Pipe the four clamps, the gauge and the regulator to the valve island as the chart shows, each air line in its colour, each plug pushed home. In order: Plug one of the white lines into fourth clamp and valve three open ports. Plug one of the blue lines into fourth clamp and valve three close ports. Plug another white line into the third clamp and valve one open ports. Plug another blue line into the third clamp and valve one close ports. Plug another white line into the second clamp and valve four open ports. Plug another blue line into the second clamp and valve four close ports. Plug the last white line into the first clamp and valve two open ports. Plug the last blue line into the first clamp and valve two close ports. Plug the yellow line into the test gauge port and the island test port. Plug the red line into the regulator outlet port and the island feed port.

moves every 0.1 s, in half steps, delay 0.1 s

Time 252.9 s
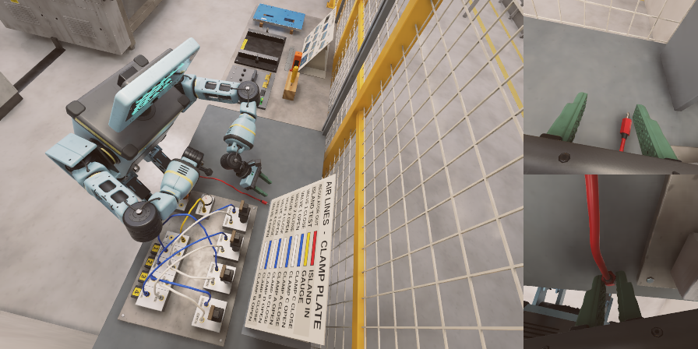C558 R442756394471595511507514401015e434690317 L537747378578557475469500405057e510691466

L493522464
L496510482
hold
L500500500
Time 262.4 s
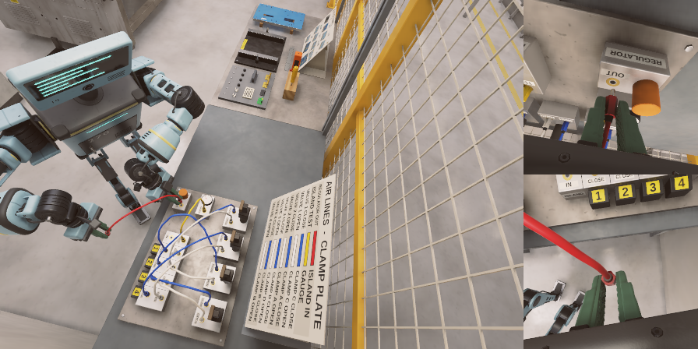C558 R394726318529596497488500401015e302688315 L444742358556582485525500597014e452675431

hold
hold
L499504498
L499508496
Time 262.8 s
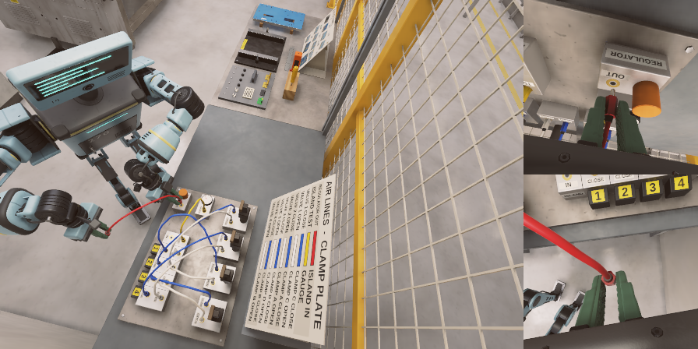C558 R394726318529596497488500401015e302688315 L444742358556582486524500597014e452675430

L499512498
L499512498
L500512500
L500510500
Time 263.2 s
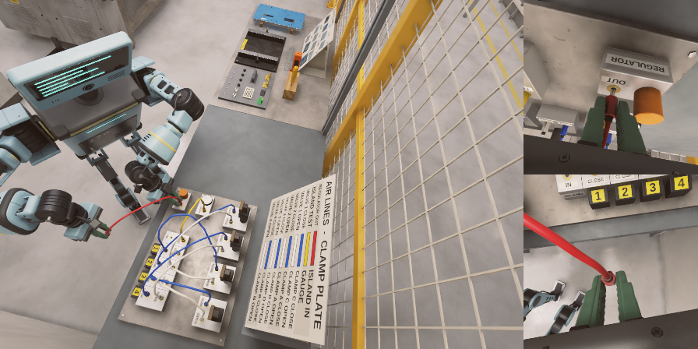C558 R394726318529596497488500401015e302688315 L444744358556582486524500597014e452677430

L500510500
L499514498
L499516498
L500518500
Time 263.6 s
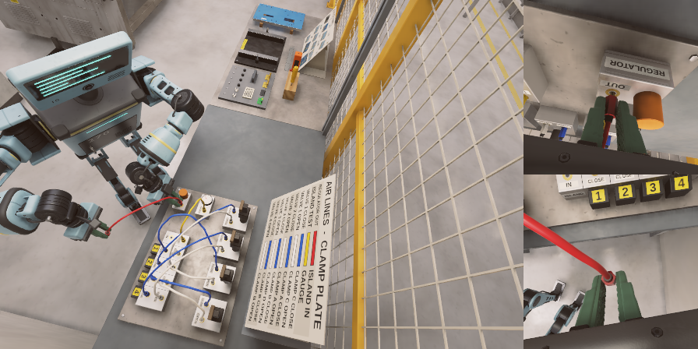C558 R393726318529596496488500401015e302688315 L444746358556582486524500597014e452678429

L500518500
L500522500
L499526498
L499528498
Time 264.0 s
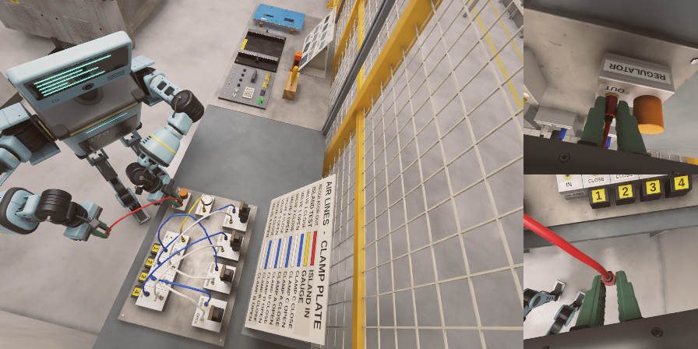C558 R393726318529596496488500401015e302688315 L444748358557581486524500597014e452679429

L499526498
L500530500
L499500498501502504500
hold
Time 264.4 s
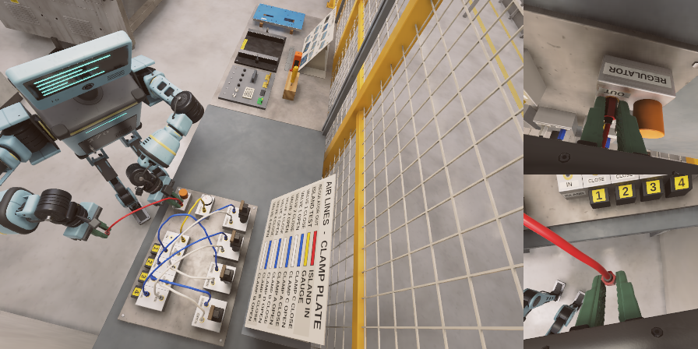C558 R393725318529596496488500401015e302688315 L444748358558580486524501597015e451680428

L499498498
hold
hold
hold
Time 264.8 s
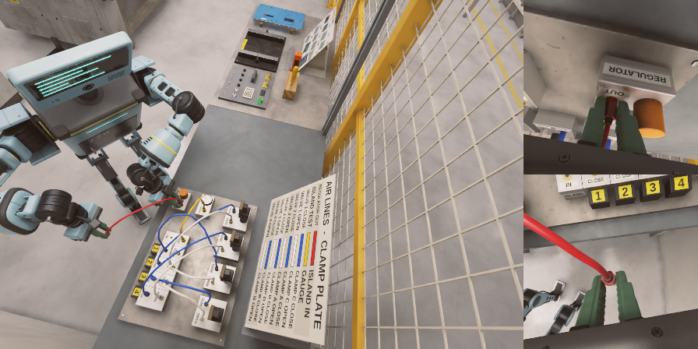C558 R393726318529596496488500401015e302688315 L444748358556582486524500597014e452680429

R505502502499500498500 L497500499501500502510
R510502505500500496500 L497498499501500502509
R518502508500502494500 L494498500
R523502511499502492500 L488496502
R533504515498504488500 L467486508
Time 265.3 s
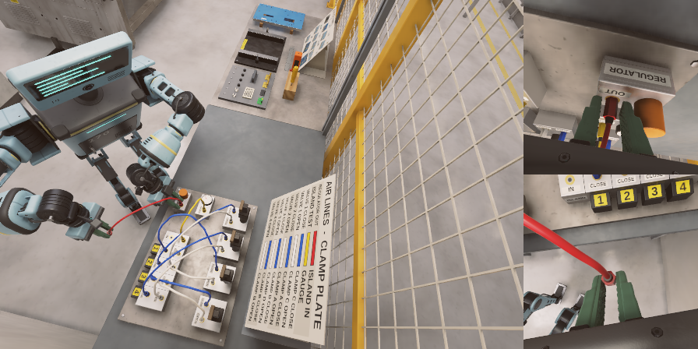C558 R396726319531595496487500401015e303689315 L443748358556582486524500597023e452680429

R538506516499504485500 L445474512500500500504
R543506518498504484500 L437464515
R547506517498504484500 L446460516500502500503e482470496
R552508519498504484500 L479452525502512506500e510464526
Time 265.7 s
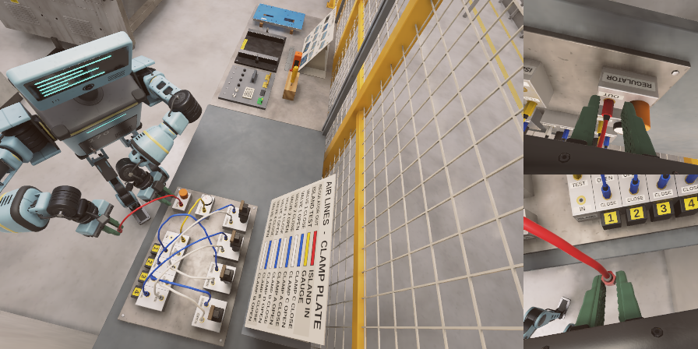C558 R402727321539592494485500401015e307690314 L435744360555582486524500597027e449677427

R551508517498504484500 L515444541505526513504e544460567
R551506517497504486500 L548438565508544523500e576458619
R546508515498504488500 L561436584512558527505
R538508511498502490500 L565438589517566528500
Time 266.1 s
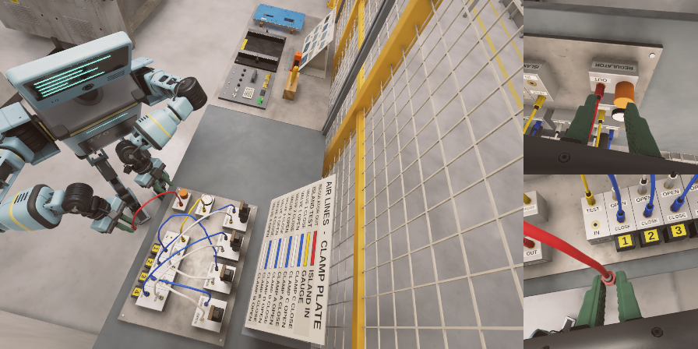C558 R414728325550586491481500402015e313691314 L435732369545587480542499591034e457668441

R533506507499502492500 L563448583521568527500
R531506503500502494500e522498502 L560454576524570525506e548542606
R532508501498502494500 L557462566529574521500e531542567
R532508501 L553470557532578516510
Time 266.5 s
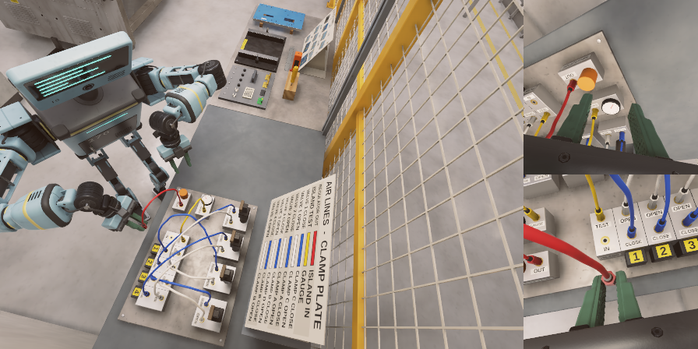C558 R421730327554583489480500402015e318692315 L447720385520595477576500564045e472672469

R529508498499500498500 L549476546534584511500
R526510497 L544482537534586506511
R526512495499500498500 L539486530535588502500e493496470
R526516497 L536488527535588496512e484468474
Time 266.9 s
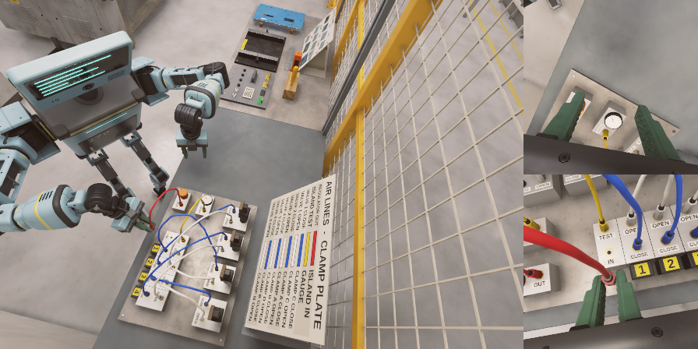C558 R428732327556582488479500402015e323693316 L458714396501600494599500510062e474676473

R526516495 L533488526532588488500e478450480
R526516495 L532486524530590483512e481458488
R526520495 L532488524527590479500e490480497
R528522496 L530490523521588477513e498490511
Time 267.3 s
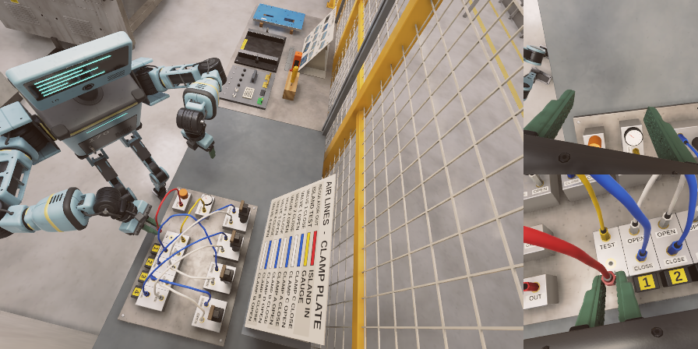C558 R434735325556582488479500402015e328695316 L467711402513598517580500441091e471669469

R528520494 L529490521518588474500e502492529
R525518497 L526492518514582474506e504494539
R518516497 L520494514509564478500
R514512497 L512496510503544486500
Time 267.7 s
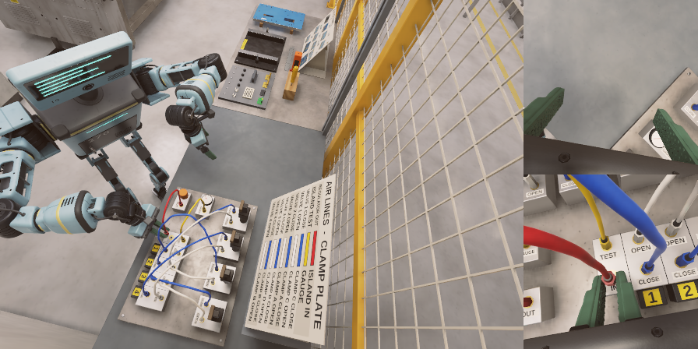C558 R440740324556582488479500402015e333697318 L473709406541590513529500404110e471667474

R508506497 L506498504502522493500
hold
L499500498500500500500
hold
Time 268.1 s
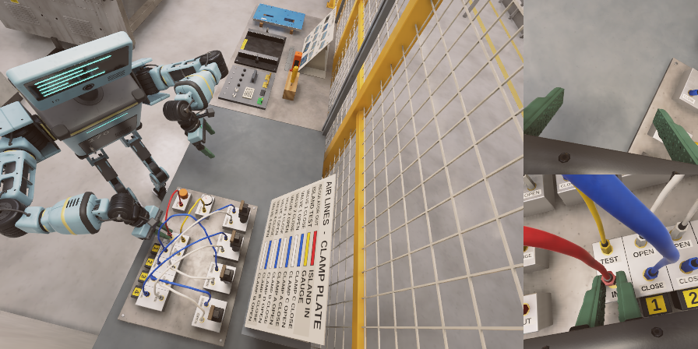C558 R442741324556582488479500402015e335698318 L475708408549587505509501400110e472668479

R500500500
R500504500
R498510501
R498512501501500502500
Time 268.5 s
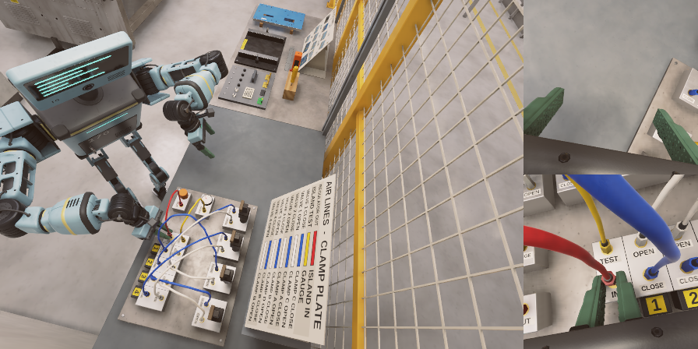C558 R442742324556582488479500402015e335698318 L475708408549587505509500400110e472668479

R500512500
R500512500
R500512500
R500512500
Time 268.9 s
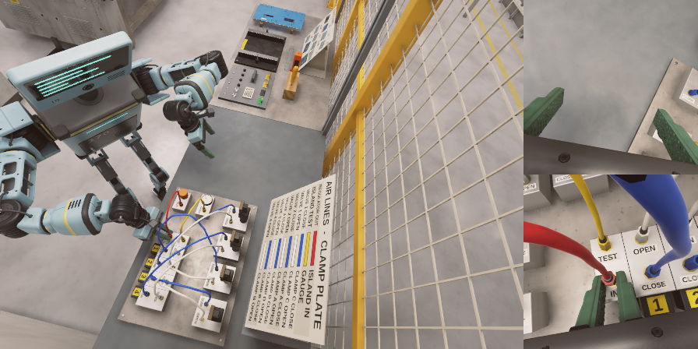C558 R442745324556582488479500402015e335699318 L475708408549587505509500400110e472668479

R501512502
R499512503
R498514501
R498518501
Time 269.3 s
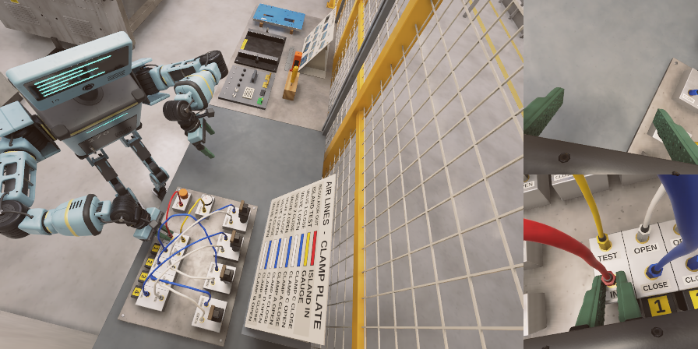C558 R442746324556582488479500402015e335701318 L475708408549587505509500400110e472668479

R498520501
R498522501
R498524501
R498528501
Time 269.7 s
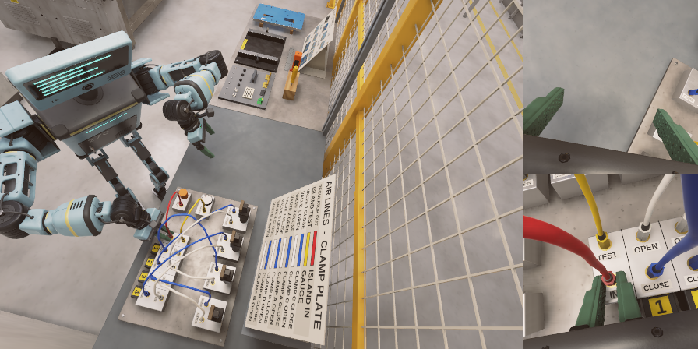C558 R442747324557581487479500402015e335702318 L475708408549587505509500400110e472668479

R498532501
R498530501
R498534501
R502502499500500500500
